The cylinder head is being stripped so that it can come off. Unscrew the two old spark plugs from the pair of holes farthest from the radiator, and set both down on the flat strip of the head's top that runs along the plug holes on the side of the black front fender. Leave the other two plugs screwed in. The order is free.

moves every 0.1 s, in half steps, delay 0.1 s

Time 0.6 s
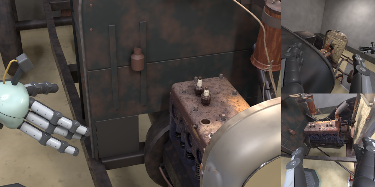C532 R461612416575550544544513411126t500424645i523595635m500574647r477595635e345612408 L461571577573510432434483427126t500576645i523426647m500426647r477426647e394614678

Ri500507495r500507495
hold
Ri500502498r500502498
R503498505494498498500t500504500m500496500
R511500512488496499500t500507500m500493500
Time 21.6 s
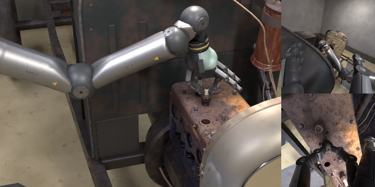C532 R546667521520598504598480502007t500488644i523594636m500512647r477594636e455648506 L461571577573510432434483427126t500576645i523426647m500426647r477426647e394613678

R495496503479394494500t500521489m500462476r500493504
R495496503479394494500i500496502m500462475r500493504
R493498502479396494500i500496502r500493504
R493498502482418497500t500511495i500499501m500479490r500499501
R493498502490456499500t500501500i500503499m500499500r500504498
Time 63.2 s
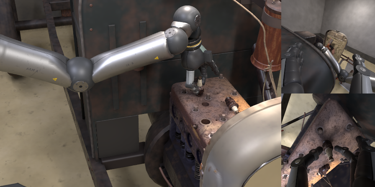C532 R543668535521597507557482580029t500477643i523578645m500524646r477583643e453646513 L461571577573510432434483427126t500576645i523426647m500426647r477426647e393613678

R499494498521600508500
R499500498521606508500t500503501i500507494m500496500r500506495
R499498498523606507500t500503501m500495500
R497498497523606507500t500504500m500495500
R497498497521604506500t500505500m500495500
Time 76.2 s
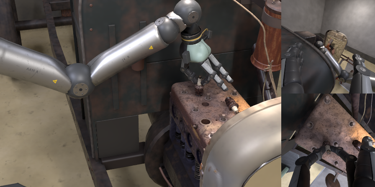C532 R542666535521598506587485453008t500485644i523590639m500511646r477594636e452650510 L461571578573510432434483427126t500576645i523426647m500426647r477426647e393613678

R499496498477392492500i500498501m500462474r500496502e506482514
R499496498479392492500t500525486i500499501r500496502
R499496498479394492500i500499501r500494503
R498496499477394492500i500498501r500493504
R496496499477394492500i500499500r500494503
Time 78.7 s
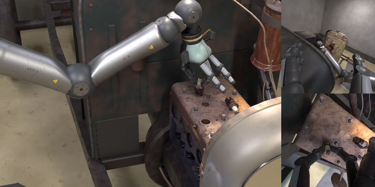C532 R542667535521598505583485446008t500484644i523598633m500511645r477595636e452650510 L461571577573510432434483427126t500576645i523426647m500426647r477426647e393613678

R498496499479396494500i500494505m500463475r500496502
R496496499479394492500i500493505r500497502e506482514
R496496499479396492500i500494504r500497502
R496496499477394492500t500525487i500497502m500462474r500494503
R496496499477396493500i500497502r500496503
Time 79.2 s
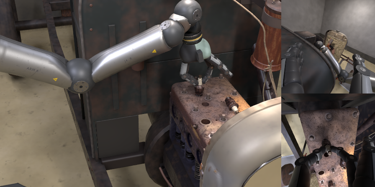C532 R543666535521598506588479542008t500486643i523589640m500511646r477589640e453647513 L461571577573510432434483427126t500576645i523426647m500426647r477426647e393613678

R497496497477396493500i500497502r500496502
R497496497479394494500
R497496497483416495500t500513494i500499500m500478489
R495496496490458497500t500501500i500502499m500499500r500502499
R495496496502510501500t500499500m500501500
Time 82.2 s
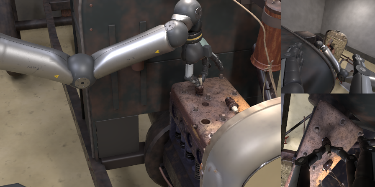C532 R543666535521598506556483581008t500486643i523581644m500511646r477581644e454644514 L461571577573510432434483427126t500576645i523426647m500426647r477426647e393613678

R494498498490458497500t500501500i500502499m500500501r500503499
R494500498502510501500t500499500
R496500499513566506500m500501500
R497500497521598508500t500499499
R499500498521608506500m500500499
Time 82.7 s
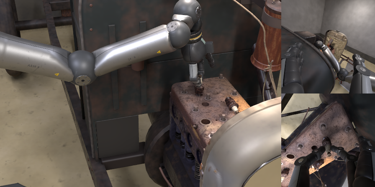C532 R542666535520598506541486590012t500484644i523581644m500513647r477583643e455643514 L461571577573510432434483427126t500576645i523426647m500426647r477426647e393613678

R499500498521608506500t500498500m500501499
R499498496523608507500t500497500m500501499
R499498496524606505500t500498500
R499498498522606504500t500501500
R499498498521606506500t500501501i500521485m500498501r500520486
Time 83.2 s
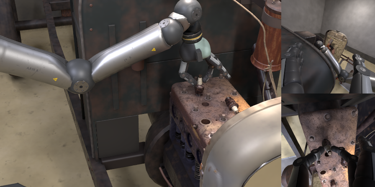C532 R542666535521598505597479508016t500481644i523582644m500515646r477583643e453648512 L461571577573510432434483427126t500576645i523426647m500426647r477426647e393613678

R499498498523606507500t500502501
R498498499517582505500t500502501m500497501
R496500499508538502500t500503501m500496500
Rt500499500m500499499
R499498498501500498500t500509496i500498502m500483492r500499500
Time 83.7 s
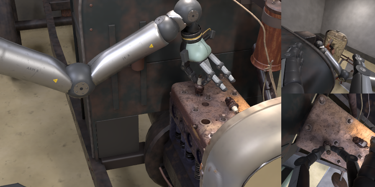C532 R542666535520598505575488435013t500483645i523602629m500514647r477602630e453650509 L461571577573510432434483427126t500576645i523426647m500426647r477426647e393613678

R499498498496476499500t500519490i500496503m500469482r500496503
R498498499487434496500t500527485i500494505m500460473r500494505
R498496499479404494500t500526486i500494505m500462475r500494505
R496496499479394492500i500494505r500494505
R496496499479394492500i500493505r500493505e506484516
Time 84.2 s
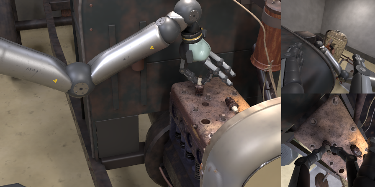C532 R543666535521598505594481473008t500485643i523597633m500511646r477597634e453649510 L461571577573510432434483427126t500576645i523426647m500426647r477426647e393613678

R496496499477394493500i500493504m500462474r500493504
R496496499477396493500i500493504r500493504
R496496499479394494500i500493504m500461474r500493504
R496496499479394494500i500494504r500493504
R496496499479396492500i500494503r500493504
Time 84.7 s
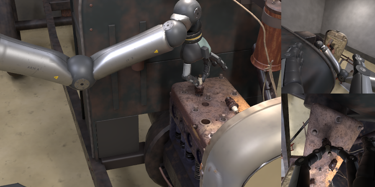C532 R543666535521598506571481568008t500486643i523587640m500511646r477587641e454645514 L461571577573510432434483427126t500576645i523426647m500426647r477426647e393613678

R497498497483418493500t500513495i500499500m500478490r500499501
R497498497490456497500t500501500i500503498m500500501r500504498
R497498497501510502500t500499500m500501500r500505497
R497498497513564506500
R499500498519596505500t500499499m500500499
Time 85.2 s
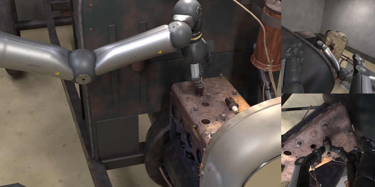C532 R542666535520598506533487593012t500484644i523585641m500514647r477585642e455643515 L461571577573510432434483427126t500576645i523426647m500426647r477426647e393613678

R499500498521606506500m500500499
R499498498523606507500t500498499m500501499
R499498498523606507500t500498500
R499500498521606506500
R499498498521608506500i500503499m500501500r500502499
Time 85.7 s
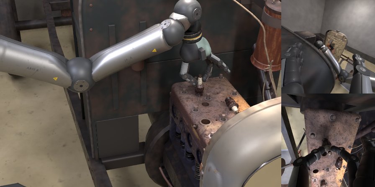C532 R542666535521598506593479529015t500482643i523586641m500515646r477586641e453648512 L461571577573510432434483427126t500576645i523426647m500426647r477426647e393613678

R499498498523606507500t500500502i500517489m500498501r500516488
R499498498523606507500t500501502m500497501
R498498499517580505500
R498498499508540502500t500499500m500499500r500505496
Rt500505498i500501499m500491496r500500501
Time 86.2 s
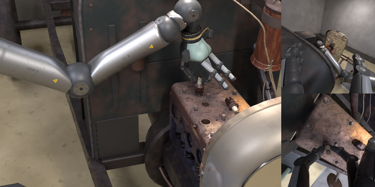C532 R542666535521598506578487438014t500482645i523600631m500514647r477601630e453650509 L461571577573510432434483427126t500576645i523426647m500426647r477426647e393613678

Rt500506498i500499500m500489496r500497503
Rt500508497i500498501m500488495r500494505
Ri500499501m500488495
Rt500508497i500501499m500487494r500495504
R496498499t500509497i500501499m500485494r500495503
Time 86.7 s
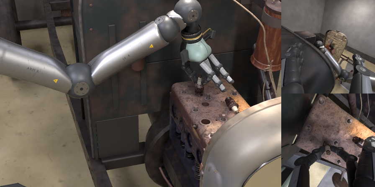C532 R543666535521598505575488435010t500484644i523596635m500512646r477597634e453650509 L461571577573510432434483427126t500576645i523426647m500426647r477426647e393613678

Rm500484493r500496503
Rt500510496i500497502m500483492r500497502
Rt500510496i500496503m500481492r500498502
Rt500511496i500496503m500480491r500497502
R496498499499492498500t500512495i500496503m500479490
R496498499491456495500t500513495m500478489
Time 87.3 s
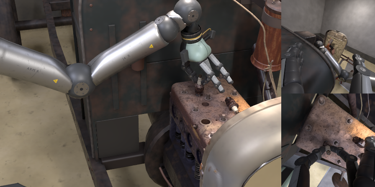C532 R542666535521598505575487435010t500485644i523593637m500512646r477591638e452650509 L461571577573510432434483427126t500576645i523426647m500426647r477426647e393613678

R496498499483416495500m500477488r500498501
R496498499479398494500t500514494m500475487
R496498499477394493500
R496498499477394493500t500515493i500499501m500473485r500498501e508480515
R497498497479396494500
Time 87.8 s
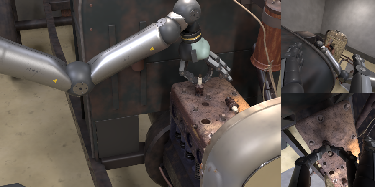C532 R542666535521598505597478513009t500485644i523591639m500512646r477588640e453648512 L461571577573510432434483427126t500576645i523426647m500426647r477426647e393613678

R497498497479394494500t500516493i500499500m500471484r500497502
R497498497477394493500i500502499m500469483
R497498497477396492500t500517492i500501499m500469482r500498502
R496498499479404492500t500513494i500499501m500475487r500499501
R496498499487436496500t500505498i500498501m500491497r500500499
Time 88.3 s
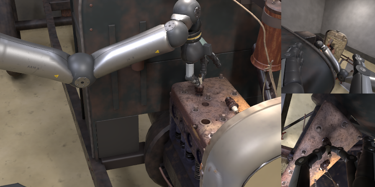C532 R542666535522597506539486591008t500485644i523591638m500512646r477586642e454643515 L461571578573510432434483427126t500576645i523426647m500426647r477426647e393613678

R499498498496480499500t500500499m500501500r500501499
R499498498508538502500t500500499
R499498498517584507500t500500499m500501500
R499498498523604507500t500499500m500501500
R499500498523608507500t500498500m500502499
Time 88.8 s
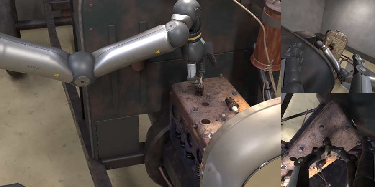C532 R542666535521598506550485585013t500484643i523589640m500514647r477586641e454644514 L461571577573510432434483427126t500576645i523426647m500426647r477426647e394613678

R499498498523608507500t500497500
R499498498523606507500
R499500498523606507500m500501500
R499498498523606507500t500499502i500513490m500500501r500516488
R497498497523606507500t500502502m500497501
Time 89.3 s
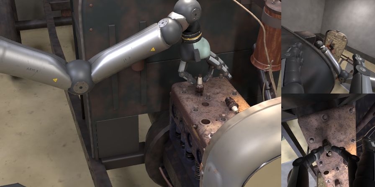C532 R542666535521598506597480488017t500481643i523589639m500516646r477587640e452650511 L461571577573510432434483427126t500576645i523426647m500426647r477426647e393613678

R497498497521598506500t500502501i500511491
R498498499512560503500t500505500m500495500
R498498499504520501500t500505500m500500499
Rt500504498m500492497
R499498498499492498500t500512495i500497503m500478490r500498502
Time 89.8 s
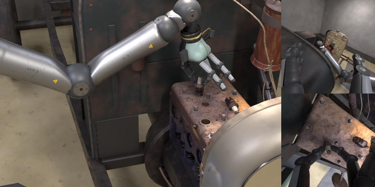C532 R542666535521598506575488435013t500484645i523602629m500515647r477602629e453650509 L461571577573510432434483427126t500576645i523426647m500426647r477426647e393613678

R499498498491456495500t500509496i500496504m500482493r500496503
R498498499483416495500t500509496i500494505m500482492r500495504
R498498499477398493500t500510496i500494505m500482492r500495504
R498498499477394492500t500511496m500480491e504484516
R496498499479394494500t500512495i500495503m500479490r500496503
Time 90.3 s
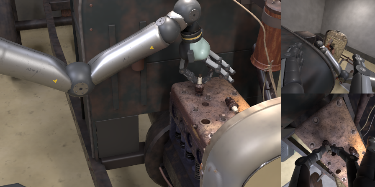C532 R542665535521598505596480483010t500485644i523597634m500513646r477598633e452650511 L461571577573510432434483427126t500576645i523426647m500426647r477426647e394613678

R496500499479394494500m500478489r500496503
R498500499477396492500t500513495i500496502m500476488r500496503
R498500499477396492500t500513494i500496503m500475487r500496503
R496500499477396493500t500514494i500496503m500474486r500495503
R496498499479402494500t500511495i500498502m500479490r500497502
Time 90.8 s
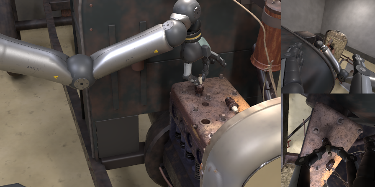C532 R542665535521598506564482575009t500486644i523591638m500512646r477592637e454645514 L461571577573510432434483427126t500576645i523426647m500426647r477426647e393613678

R496500499487436496500t500504499i500501499m500493498r500501500
R496500499496480499500t500500499i500502498m500501500r500503498
R497500497508538502500t500500499i500502498
R499500498519586505500t500500499m500501500
R499498498523606507500t500499500m500501500
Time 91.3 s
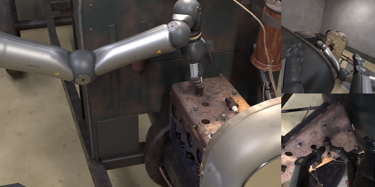C532 R542665535521598506532487594012t500484644i523590638m500514647r477592637e455643515 L461571577573510432434483427126t500576645i523426647m500426647r477426647e393613678

R499498498523608507500t500497500m500503500
R499498498523606507500t500497500
R499498498523606507500t500497500
R499498498523606507500
R499498498523608507500t500499501i500512491m500498500r500510492
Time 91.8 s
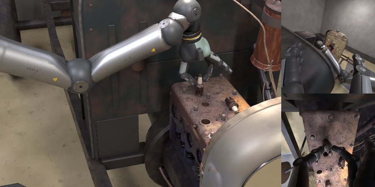C532 R542665535521598506597479509019t500481644i523591638m500517647r477592637e452649512 L461571577573510432434483427126t500576645i523426647m500426647r477426647e393613678

R499498498523606507500t500502501m500495500
R499498498521598506500t500503501m500495500
R499498498513560504500t500504501m500495500
R499498498504520501500t500504500i500501499m500500499
Rt500505498m500491496
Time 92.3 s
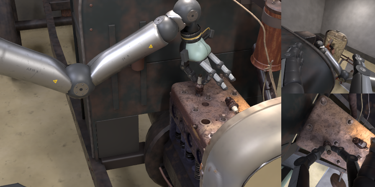C532 R542665535521598506576488436014t500482645i523602629m500514647r477602629e452650509 L461571577573510432434483427126t500576645i523426647m500426647r477426647e393613678

Ri500497503m500490496r500499501
hold
Rt500505498i500496504m500489496r500498502
Rt500506498i500495504m500489496r500497503
Rt500507497i500497503m500488495r500497503
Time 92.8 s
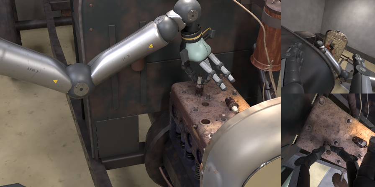C532 R542665535521598506575488435011t500484644i523600632m500512646r477601630e453650509 L461571577573510432434483427126t500576645i523426647m500426647r477426647e393613678

Rt500508497m500487495r500496504
Ri500498501m500485494r500494504
Rt500509497i500499501m500484494r500495503
Rt500510496i500498501m500483492
R499498498494476498500t500511496i500497502m500482492r500497502
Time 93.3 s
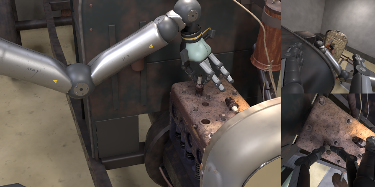C532 R542665535521598506575488435010t500484644i523596635m500512647r477594636e453650509 L461571577573510432434483427126t500576645i523426647m500426647r477426647e393613678

R498498499487434496500i500498501m500481491
R496498499481406493500t500512495i500496502m500480490
R497500497479396492500t500513495i500496502m500478490r500497502
R497500497477394492500i500496502m500477489e506482514
R499500498477396492500t500513494i500498502m500475487r500497502
